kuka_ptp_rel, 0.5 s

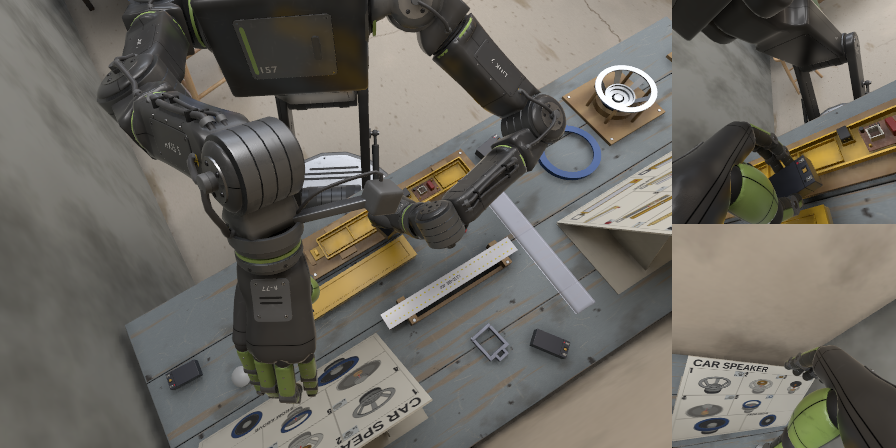R joints 113 -10 -69 36 64 -92 43, 610 60 463, -1 0 -100, 100 0 -1, 96, tips 15 -12 123, 21 106 124, 4 106 125, -13 107 122, -28 104 102. L joints 42 48 -49 109 101 -98 -84, 325 185 87, -2 -2 -100, 73 69 -2, 29, tips 15 -24 124, 23 -68 125, 6 -68 125, -10 -43 56, -22 -42 51. Torso joints 457. Base. Camera 675 134 951, -37 -8 -93, 1 100 -8

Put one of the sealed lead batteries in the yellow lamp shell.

R: PTP_REL {A1 0.00, A2 -0.09, A3 -0.01, A4 -0.19, A5 0.00, A6 0.06, A7 -0.09}
L: PTP_REL {A1 -3.04, A2 0.13, A3 -3.16, A4 7.03, A5 -1.88, A6 -1.95, A7 -4.31}
L: GRIP(14.1)
